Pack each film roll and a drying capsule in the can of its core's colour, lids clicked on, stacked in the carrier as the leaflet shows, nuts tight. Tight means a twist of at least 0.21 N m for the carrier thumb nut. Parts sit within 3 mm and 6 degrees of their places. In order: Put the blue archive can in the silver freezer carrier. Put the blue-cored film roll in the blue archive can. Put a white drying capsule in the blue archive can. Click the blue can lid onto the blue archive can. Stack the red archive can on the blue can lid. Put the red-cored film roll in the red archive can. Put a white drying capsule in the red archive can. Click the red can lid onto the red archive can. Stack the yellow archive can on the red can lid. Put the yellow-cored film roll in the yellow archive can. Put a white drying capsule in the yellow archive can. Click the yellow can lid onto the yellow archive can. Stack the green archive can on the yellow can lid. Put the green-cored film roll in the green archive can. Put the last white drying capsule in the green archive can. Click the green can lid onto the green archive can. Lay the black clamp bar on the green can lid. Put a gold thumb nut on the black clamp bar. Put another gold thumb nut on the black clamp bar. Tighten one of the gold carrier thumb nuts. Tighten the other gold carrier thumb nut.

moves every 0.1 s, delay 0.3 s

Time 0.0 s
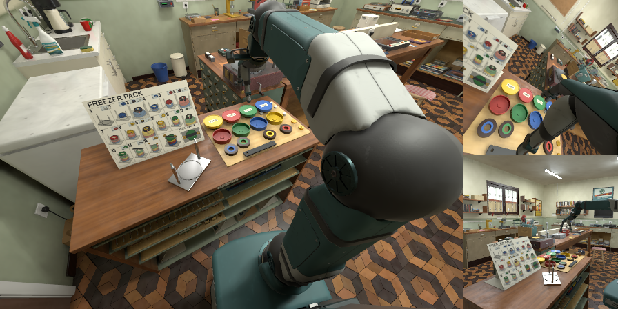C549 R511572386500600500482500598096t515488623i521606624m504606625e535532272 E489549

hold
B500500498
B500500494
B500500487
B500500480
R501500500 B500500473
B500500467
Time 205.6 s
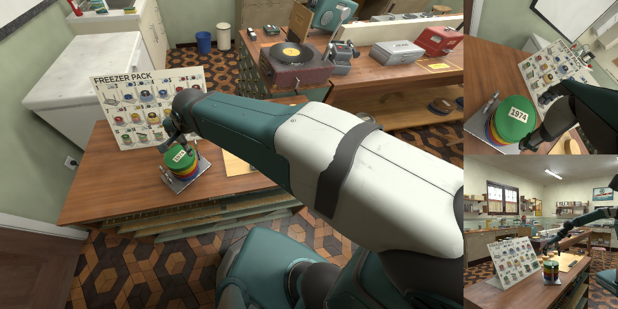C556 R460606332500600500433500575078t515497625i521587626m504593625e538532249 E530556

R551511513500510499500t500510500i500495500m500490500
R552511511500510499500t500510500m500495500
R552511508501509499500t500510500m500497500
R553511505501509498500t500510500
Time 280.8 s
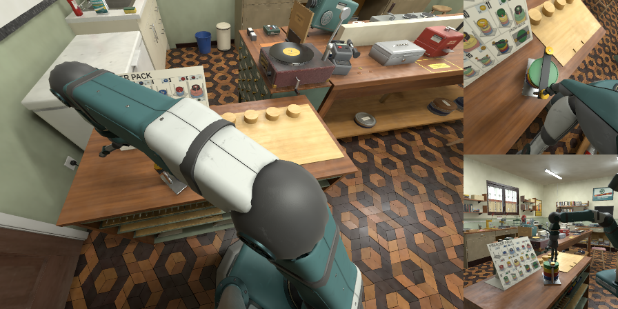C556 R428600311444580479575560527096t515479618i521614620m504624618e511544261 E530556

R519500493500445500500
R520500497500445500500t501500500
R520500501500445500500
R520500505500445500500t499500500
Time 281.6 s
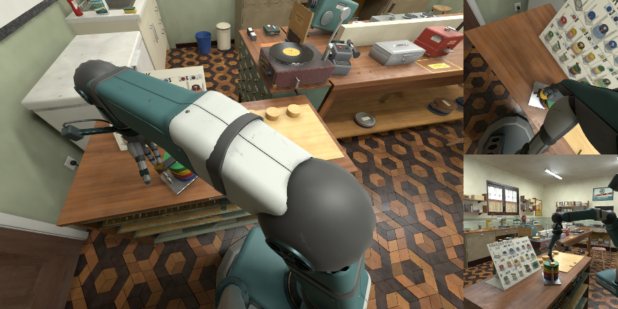C556 R446600303527580446464560571096t516480619i521614620m504614620e517540260 E530556

R505501519500445499500
R501500520500445499500
R497500520500445500500
R493500519500444500500
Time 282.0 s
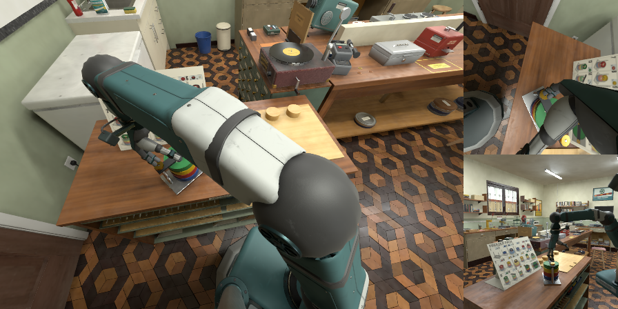C556 R452600312558580485422560520096t515480619i521614620m504614620e516542262 E530556

R489500516500444500500
R486500514500445500500
R483501510500445500500
R481500507500445500500
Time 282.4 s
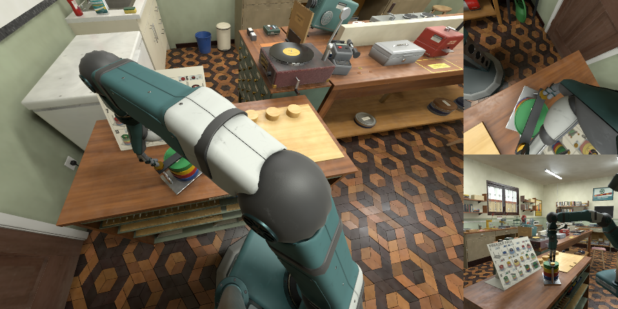C556 R451600322550580534434560455096t515480619i521614620m504614620e512545266 E530556

R480500502500445500500
R480500498500444500500
R481500494500444500500
R483501491500449500500
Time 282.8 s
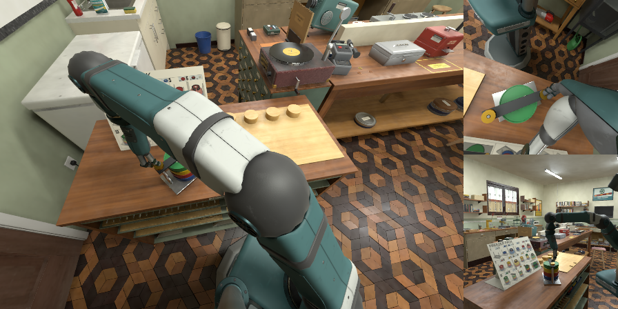C556 R442600328508580560489560421096t515480619i521614620m504614620e508548267 E530556

R490508494500468501500
R498515499500493501500
R508511504500522500500
R513511510500545500500
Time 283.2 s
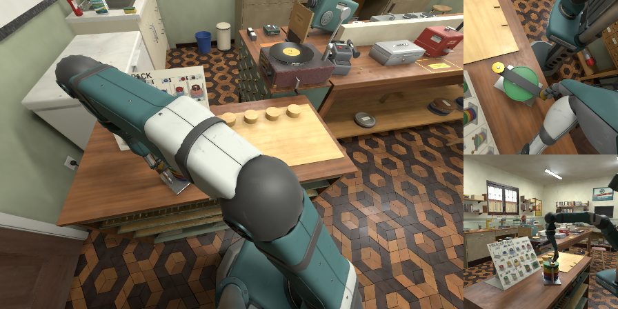C556 R432600325462580546551560438096t515480619i521614620m504614620e507548266 E530556

R517510510501554501500i500506498m501506500
R519509507501556501500i501507497
R520509502501557501500i501508497m502508500
R520509499501556501500i502509496
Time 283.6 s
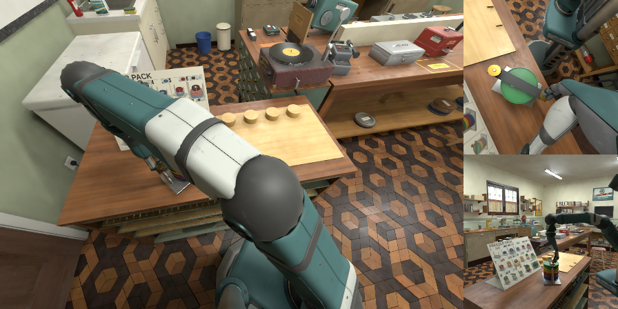C556 R435602327475581554535559427096t515480619i521608622m503610621e507549267 E530556

R519510494501556501500i502510496m503509499
R518510490500556501500i502510496m503510499
R515510486500556500500i502510496m503510499
R511511483499556499500i502510495m503510499
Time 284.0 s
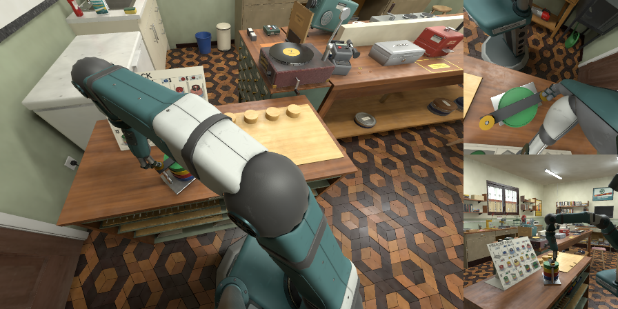C556 R445602327524580555469560426096t515480619i520610621m503611621e509548267 E530556

R506511481498557499500
R503510480498556498500i501510495m502510499
R498510480497556498500
R494510480497556498500m502511498
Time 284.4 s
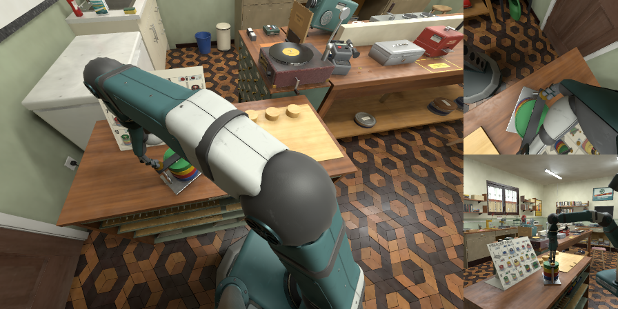C556 R452602319555581520423559475096t515480619i521612621m504612621e513544264 E530556

R489510482497556497500m502512498
R486510485496556497500i500506497
R482510488496556497500i500504498m502513498
R480510491496555497500i499502499m502513497
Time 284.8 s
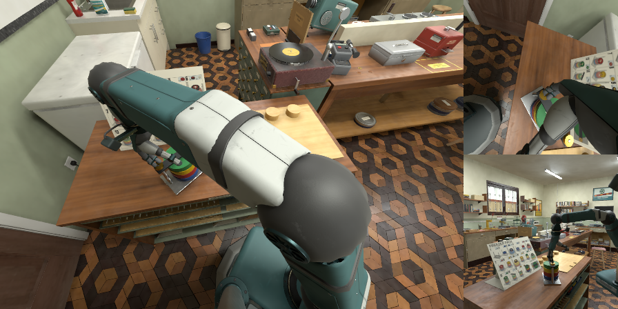C556 R450602309549582472429557542096t515480619i522616619m504612621e517541261 E530556

R479510496497556497500m503514497
R479510500497556497500i500499501
R479511504497555498500i500498501m503515497
R480511508498556498500i499496502
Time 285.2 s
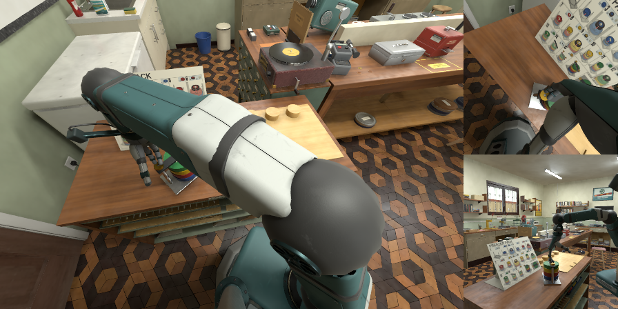C556 R442602303510581443483558579096t515480619i522619617m503612621e517540259 E530556

R483512512498556498500i499495502m503515496
R485512515499556499500i499494502m503515496
R488512518499557499500i498494502
R492512520500557500500m502516496
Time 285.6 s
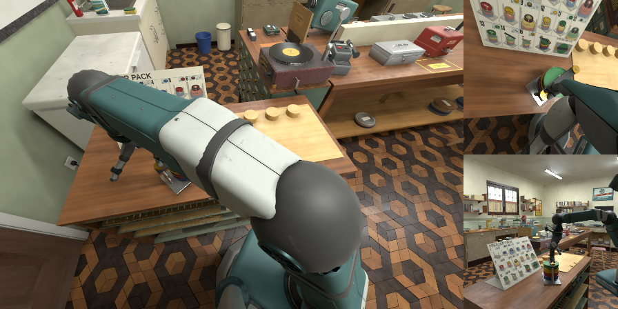C556 R432602306463580453547560564096t515479618i522619617m504613621e514542260 E530556

R497511521501556501500i500499501
R500511520501552501500i501501500m500517495
R500511514501533501500m500518495
R498510507502512502500
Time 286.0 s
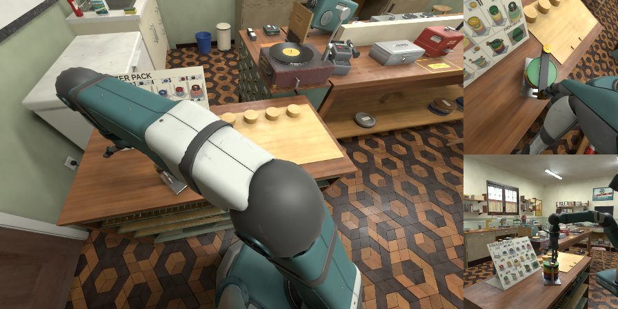C556 R428602315441581494580559506096t515480619i521613619m506612621e509545263 E530556

Rm500518495
hold
R498509502m499518495
R498502502
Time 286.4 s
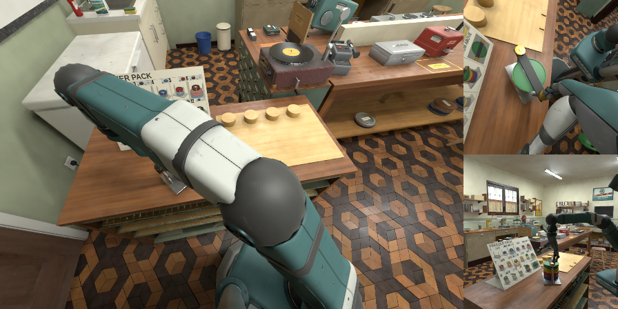C556 R428602321447582523574558467096t515480619i521614620m505613621e507548265 E530556

R498494501502497502500m499519494
R497494493501477502500
R497496484501456502500m500509496
R499498480501447502500m500492503
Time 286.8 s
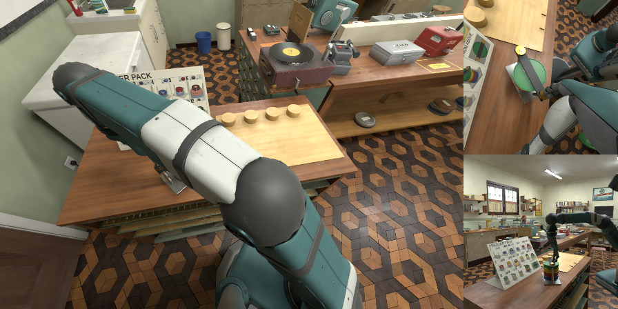C556 R428601321446581523574558467096t515480619i521614619m504618621e507548265 E530556

R503499480500445501500m500485505
R507499481500445500500m500485504
R511500483500445500500t502500500
R515500486500445501500
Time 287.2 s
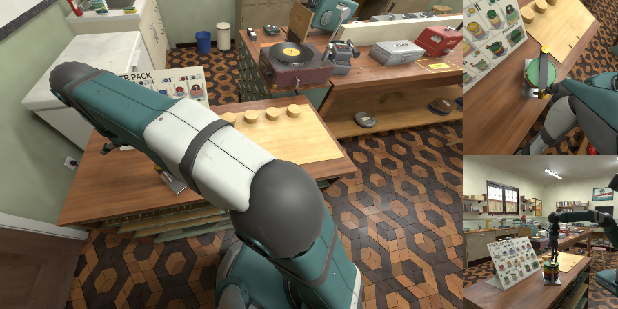C556 R427600312442580485578560519096t515479618i521614619m504626617e510545262 E530556

R517500489500445500500m500499501
R519500493500444500500
R520501497500444500500t498500500
R520500501500445500500
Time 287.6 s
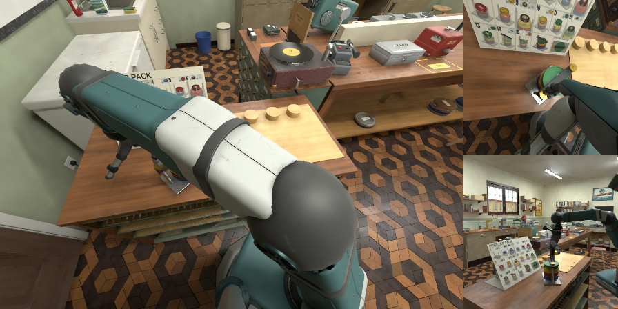C556 R434600304472580447537560571096t517480619i521614619m504615620e514542260 E530556

R519500505500445500500
R518500509500444500500
R516500513500445500500
R513500516500445500500
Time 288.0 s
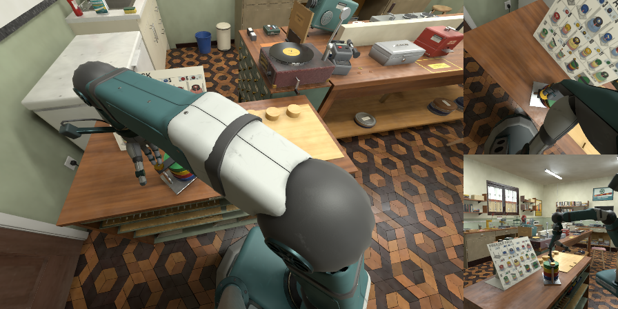C556 R444600303521580444471560575096t515480619i521614619m504615621e517540260 E530556

R509501518500445500500
R505501519500445499500
R502500520500445499500
R497500520500445500500
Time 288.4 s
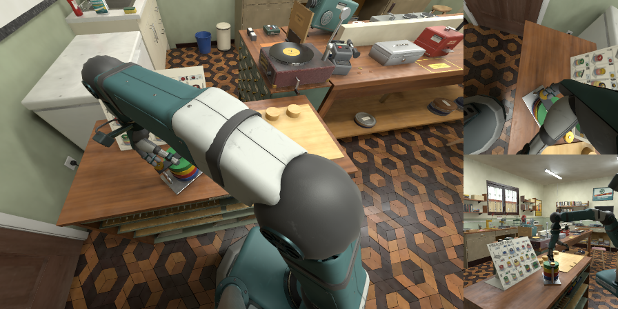C556 R452600310556580479425560528096t515480619i521614619m504615621e516541262 E530556

R493500519500445500500
R489501516500444500500
R486501513500444500500
R483500510500445500500
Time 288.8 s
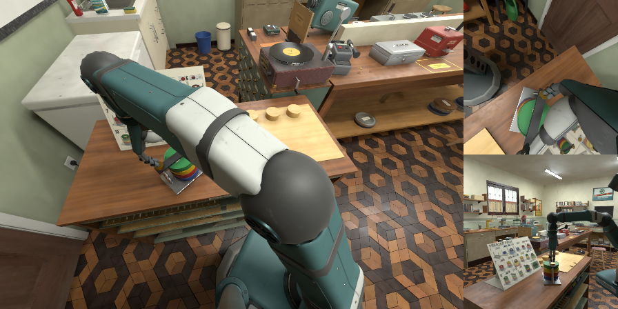C556 R452600321553580528429560463096t515480619i521614619m504615621e513544265 E530556

R481500507500445500500
R480500502500445500500
R480500498500445500500
R481500494500445500500
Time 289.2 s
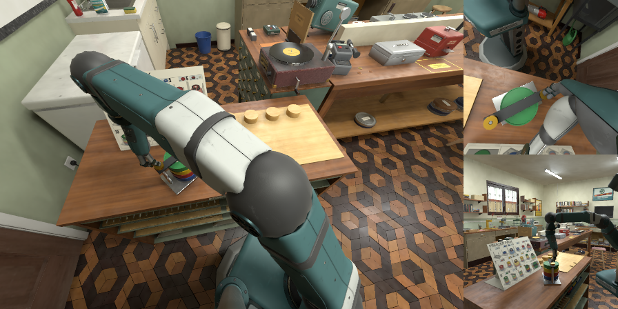C556 R443600328514580559481560422096t515480619i521614619m504615621e509547267 E530556

R483501492500448500500
R490508494500468500500
R499515498500494500500
R507512504500522501500
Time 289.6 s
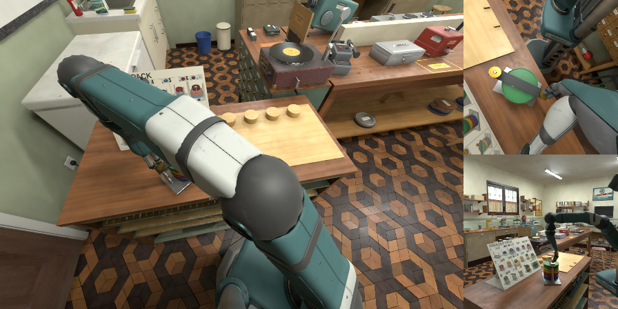C556 R433600326466580549546560434096t515480619i521614619m504615621e507548266 E530556

R513510510501545501500
R517510510501555501500i499504499m500506499
R519509507501556501500i500506498m501508499
R519509503501556501500
